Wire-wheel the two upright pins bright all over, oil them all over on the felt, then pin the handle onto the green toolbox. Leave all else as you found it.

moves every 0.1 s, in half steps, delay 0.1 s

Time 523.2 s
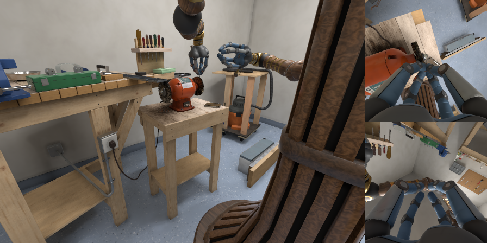C522 R554500493405486471532462413019t500481679i520500679m500520678r480500679e628511409 L531530554509597523545475586000t500508679i510500678m500490679r492500679e506468435

Lt499475483
Lt499475483
Lt499475483
Lt499475483r541496466
Lt499475483
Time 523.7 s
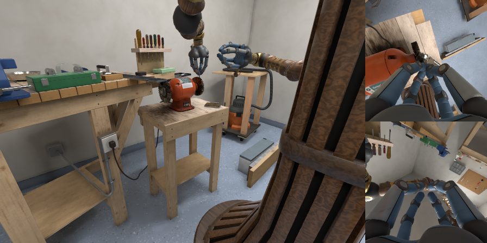C522 R554500493405486471532462413019t500481679i520500679m500520678r480500679e628511409 L531530554509597524545475586000t500508679i510500678m500490679r492500679e506468435

Lt499475483
Lt499475483
Lt499475483
Lt499475482
Lt499475482
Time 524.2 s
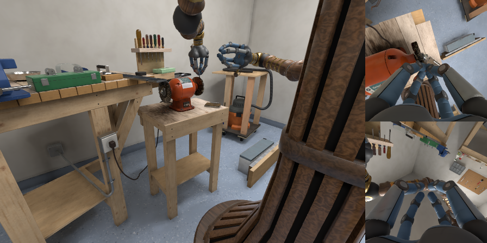C522 R554500493405486471532462413019t500481679i520500679m500520678r480500679e628511409 L531530554509597524545475586000t500508679i510500678m500490679r492500679e506468435

Lt499475482
Lt499475483
Lt499475483
Lt498475483
Lt498475482
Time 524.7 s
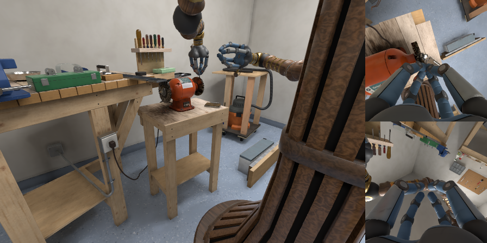C522 R554500493405486471532462413019t500481679i520500679m500520678r480500679e628511409 L531530554509597524545475586000t500508679i510500678m500490679r492500679e506468435

Lt498475482
Lt498475482
Lt498475482
Lt498475482
Lt498475482
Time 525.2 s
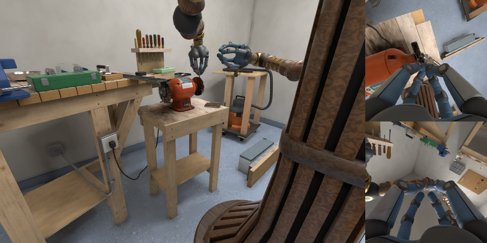C522 R554500493405486471532462413019t500481679i520500679m500520678r480500679e628511409 L531530554509597524545475586000t500508679i510500678m500490679r492500679e506468435

L497494495t498475483
L495488493t498475483
L495482493t498475482
L495478493t498475482
L495480493502514504500t498475482
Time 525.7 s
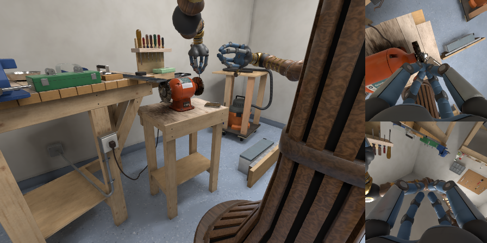C522 R554500493405486471532462413019t500481679i520500679m500520678r480500679e628511409 L531528554509597524545475586000t500508679i510500678m500490679r492500679e505468434

L497488495504552514500t498475483e482484509
L498494496506584521500t498475483e478478510
L500498497507596522500t498475483
L500498497509598523500t498475482
L500496497509598523500t498475482e479478509
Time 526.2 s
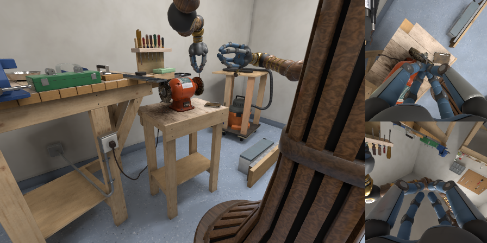C522 R554500493405486471532462413019t500481679i520500679m500520678r480500679e628511409 L530526553509597523593484532000t500508679i510500678m500490679r492500679e500465435

L498496496509598523500t498475482
L498496496509598523500t498475483
L500498497509598523500t498475483
L500498497509598523500t498475482e481476513
L500498497507596522500t498475482
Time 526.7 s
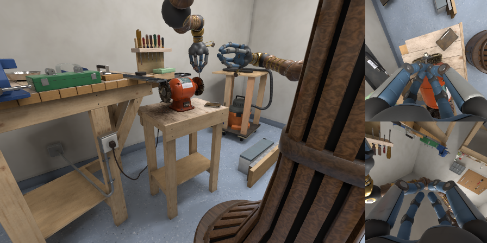C522 R554500493405486471532462413019t500481679i520500679m500520678r480500679e628510409 L530526553508597523586505450000t500508679i510500678m500490679r492500679e495462436

L498496499507596522500t498475482
L500496497509596523500t498475482
L500496497509596523500t498475482e487476510
L500498497507596522500t498475483
L497496497507596522500t498475483
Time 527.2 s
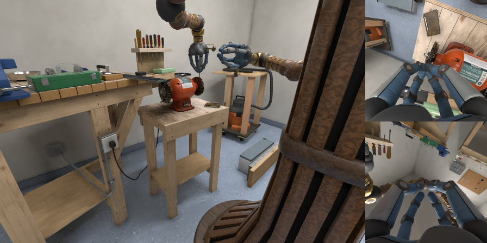C522 R554500493405486471532462413019t500481679i520500679m500520678r480500679e628511409 L530526553508597523508523403000t500508679i510500678m500490679r492500679e490457438

L501498496507596522500t498475482
L500498497509594523500t498475482e489476509
L498496496509592523500t498475482r541496465
L498496496507592522500t498475482
L500498497509592521500t498475482
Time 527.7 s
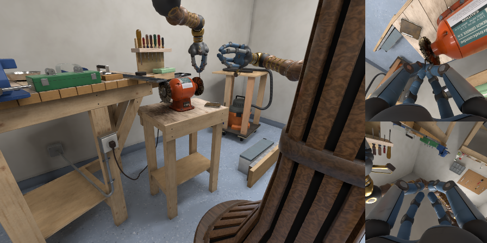C522 R554500493405486471532462413019t500481679i520500679m500520678r480500679e628510409 L530526553508597524424521438000t500508679i510500678m500490679r492500679e486451439

L500498497507592522500t498475482e495478509
L500498497507592522500t498475482
L498496496507592522500t498475482
L500498494509592523500t498475482e494480508
L498496496510592522500t498475482
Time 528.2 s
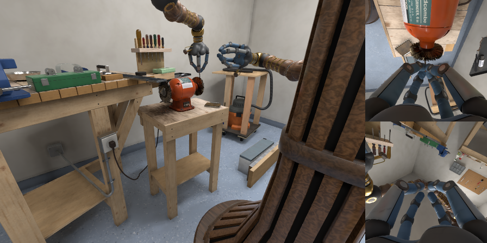C522 R554500493405486471532462413019t500481679i520500679m500520678r480500679e628511409 L531526553509597523403504523000t500508679i510500678m500490679r492500679e484447441

L497496497507592522500t498475482
L498498496507592522500t498475482
L498498496509592523500t498475482e499480507
L498498496509592523500t498475482
L500496497507592522500t498475483e497458513
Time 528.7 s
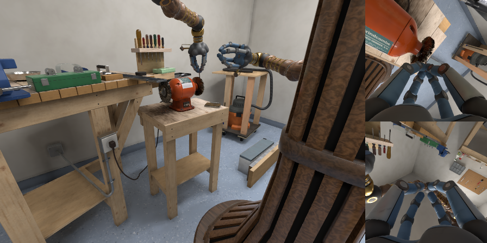C522 R554500493405486471532462413019t500481679i520500679m500520678r480500679e628511409 L530526553509597523458482589000t500508679i510500678m500490679r492500679e482442442

L500498497509590521500t498475483e494426526
L495496496505562515500t498475483e496436520
L495494496502526507500t498475483
Lt498475483
L498498496t498475483i455494459m504548455r540496467
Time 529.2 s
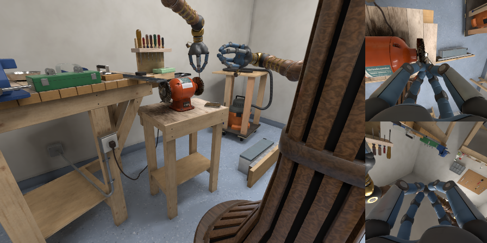C522 R554500493405486471532462413019t500481679i520500679m500520678r480500679e628511409 L530526553509597523514476596000t500508679i510500678m500490679r492500679e480429446

Lt498481488i461494467m505543463r533496475
Lt498481488
Lt498478485i458494462m505546458r537496470
Lt498481488i462494468m505543463r532496476
Lt498483489i464494470m505540467r530496478
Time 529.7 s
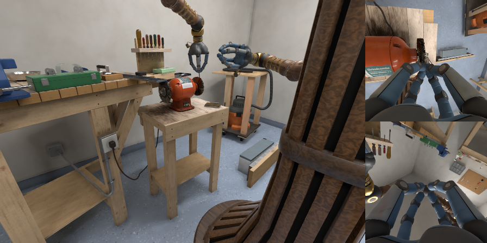C522 R554500493405486471532462413019t500481679i520500679m500520678r480500679e628511409 L530526553509597523514476596000t500508679i510500679m500490679r492500679e480430446

Lt498484490i464494471m505540468r529496479
Lt498483490m505542464
Lt499483490
Lt499482488i462494468m504544461r531496476
Lt499480486i460494466m504545459r533496474
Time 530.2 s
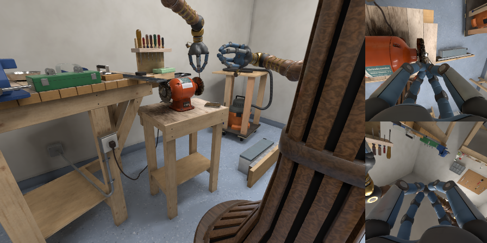C522 R554500493405486471532462413019t500481679i520500679m500520678r480500679e628511409 L530526553509597523514476596000t500509679i510500679m501490679r492500679e480430446

Lt499477484i457495462m504548454r537496470
L497496495504496495500t499481488i462494468m504542463r531496477
L494490492507492485500t499483490i464494471m504539468r529496479
L489488488511488478500t499480487i460494466m504543463r533496475
L486490486512486473500t499477485i457495462m504548455r537496471
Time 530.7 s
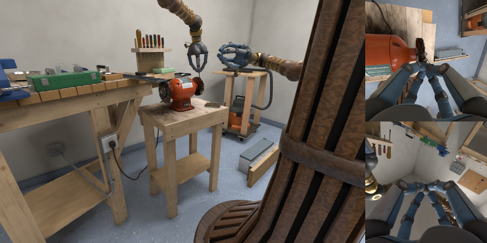C522 R554500493405486471532462413019t500481679i520500679m500520678r480500679e628511409 L530525553515595527508471596000t500509679i510500679m500490679r492500679e476431443

L485496484513486472500t499474482i454495457m503551450r540496466
L485496484512488471500t499474482m503549453e449536449
L485500484511488472500t499474482m504549454
L482508484511488472500t499474482
L483510486500476469500t499477484i458495462m504546459r537496471e482558453
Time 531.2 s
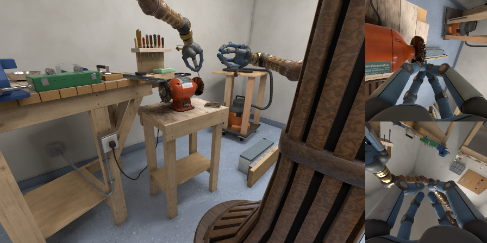C522 R554500493405486471532462413019t500481679i520500679m500520678r480500679e628510409 L526524550534585540487462592000t500508679i510500679m500490679r492500679e461440430

L491502492483450464500t499474482i455495458m504549454r540496467e499546473
L498500496470432461500t499477484i458495462m504546459r537496471e508528491
L503500497464426462500t499474482i455495458m504549454r540496467
L498498499463426460500t499474482
L500498497463426460500t499474482r540497466
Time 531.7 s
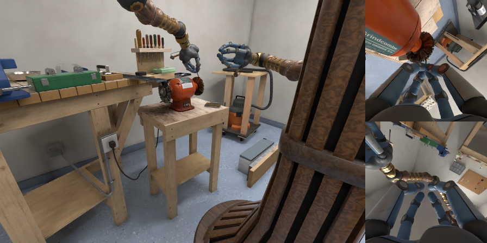C522 R554500493405486471532462413019t500481679i520500679m500520678r480500679e628510409 L524525549539581543431495572000t500508679i510500679m500490679r492500679e459450422

L500498497464424462500t499474482e508514499
L500498497464424462500t499474482
L500498497464424459500
L500498497463422458500e513518498
L500498497461422459500
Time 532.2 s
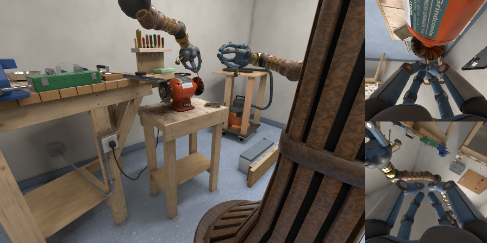C522 R554500493405486471532462413019t500481679i520500679m500520678r480500679e628511409 L524525549540581543410543502000t500508679i510500679m500490679r492500679e461456421

L500498497463422460500
L501500496464422459500e514520496
L501498496464422459500
L498496499461422459500
L500500497463422458500e518518500
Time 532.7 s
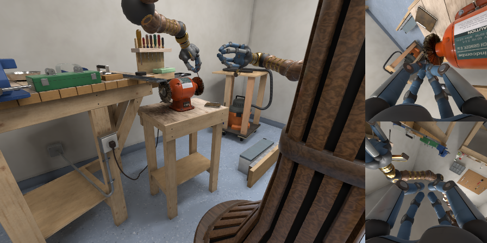C522 R554500493405486471532462413019t500481679i520500679m500520678r480500679e628511409 L524525549539581543467556424000t500508679i510500678m500490679r492500679e466462419

L500498497464422459500
L500498497464422459500
L501498496463422458500e518518500
L501498496463422458500
L500498497461422459500
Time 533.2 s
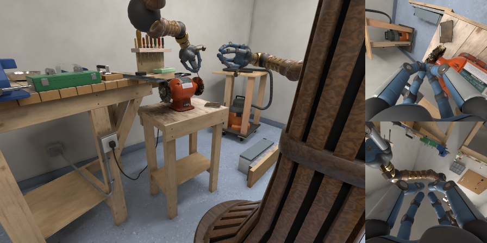C522 R554500493405486471532462413019t500481679i520500679m500520678r480500679e628510409 L524525549539581543542526413000t500508679i510500678m500490679r492500679e469467417

L501500496461422459500
L500498497464422459500e517516499
L501498496464422459500
L498496496463422460500
L500498497463422460500
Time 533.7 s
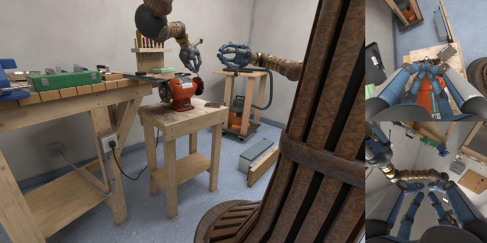C522 R554500493405486471532462413019t500481679i520500679m500520678r480500679e628510409 L524525549540581543591473467000t500508679i510500678m500490679r492500679e474472416

L500498497463422458500e521514500
L503498497463422458500
L500498497463420460500
L500494494469434466500e514512499
L495482488484466481500
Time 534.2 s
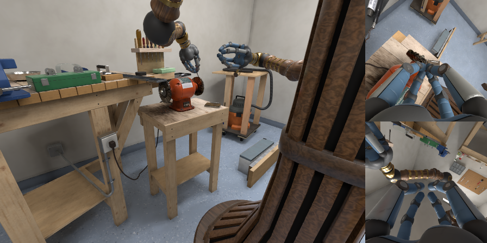C522 R554500493405486471532462413019t500481679i520500679m500520678r480500679e628510409 L524525549540581543567442547000t500508679i510500678m500490679r492500679e481477415

L487466478497490495500
L480452462499498492500t499475482i456496459m503548456r538496468
L474450438498500480500t499480487i461495468m504542465r531495477
L469454413497500466500t499478486i459495465m504544462r534496474
R495498496 L466460398498500456500t499475483i456496459m504547457r538496469e492548414
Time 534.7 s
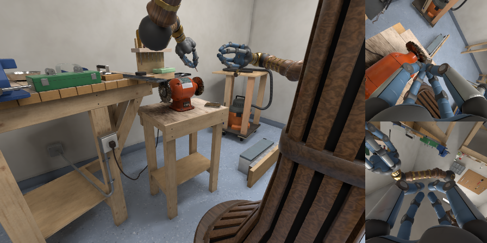C522 R554500493405486471532462413019t500481679i520500679m500520678r480500679e628511409 L519515538548577543552436557000t500508679i510500679m500490679r492500679e478482408

R485496493 L467464393496500452500t499473481i454496457m503549453r540496467e499546415
R473494488 L467464393493502452500t499473481m503549454
R460494485 L467464393492504451500t499473481
R452492483 L467464393491504453500t499474481
R447490482 L467466393489506451500
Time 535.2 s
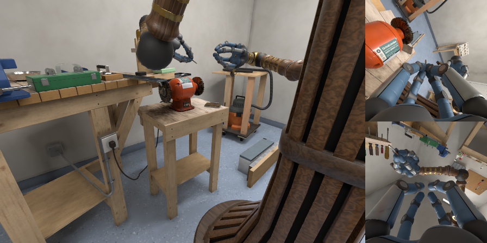C522 R547499491405486471532462413019t500481679i520500679m500520678r480500679e628510408 L511504509576551541520423561000t500508679i510500678m500490679r492500679e480495385

R446490480 L469466395488510453500
R447492482 L469464395488512453500
R455492482 L472466403489512457500
R466492487 L478476424492510467500
R479494490 L487484450494508479500
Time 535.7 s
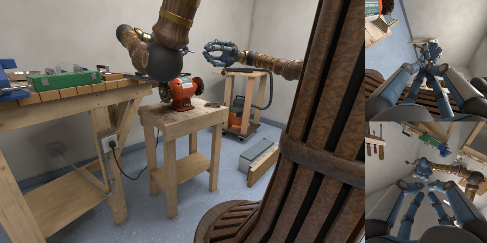C522 R532497486405486471532462413019t500481679i520500679m500520678r480500679e629510407 L503494481593520532492427568000t500508679i510500678m500490679r492500679e487502371

L497492476496506489500
R500500500
Lt499477485i459496464m504545461r535496473
Lt499483489i465495471m505539468r528496480
L501498498t499483489
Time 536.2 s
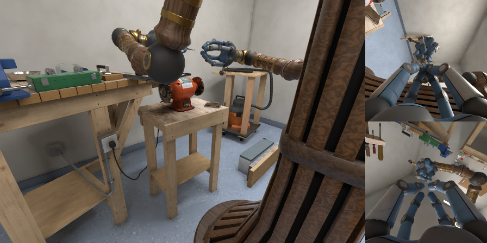C522 R530497486405486471532462413019t500481679i520500679m500520678r480500679e629510407 L502492477595514529489430570000t500508679i510500678m500490679r492500679e488503369

Lt499482489i464495471m505540467
Lt499482489m504541466
hold
hold
hold
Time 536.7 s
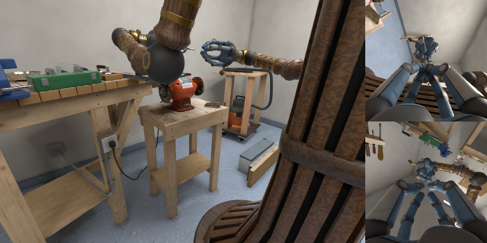C522 R530497486405486471532462413019t500481679i520500679m500520678r480500679e629510407 L502492477595514529489429570000t500509679i510500678m500490679r492500679e488503369

hold
hold
hold
hold
hold
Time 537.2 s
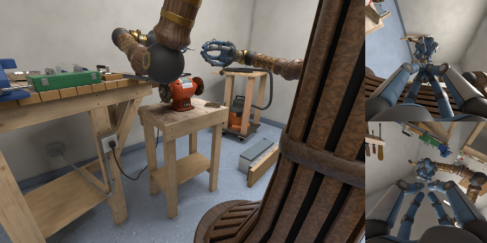C522 R530497486405486471532462413019t500481679i520500679m500520678r480500679e629510407 L502492477595514529489429570000t500509679i510500678m500490679r492500679e488503369

hold
hold
Lt499481488
hold
hold
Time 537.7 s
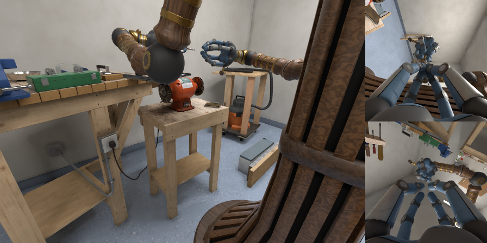C522 R530497486405486471532462413019t500481679i520500679m500520678r480500679e629510407 L502492477595514529489429570000t500509679i510500678m500490679r492500679e488503369

hold
hold
hold
hold
hold
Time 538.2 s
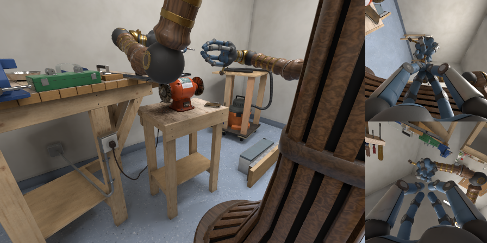C522 R530497486405486471532462413019t500481679i520500679m500520678r480500679e629510407 L502492477595514529489429570000t500509679i510500678m500490679r492500679e488503369

hold
hold
hold
hold
hold
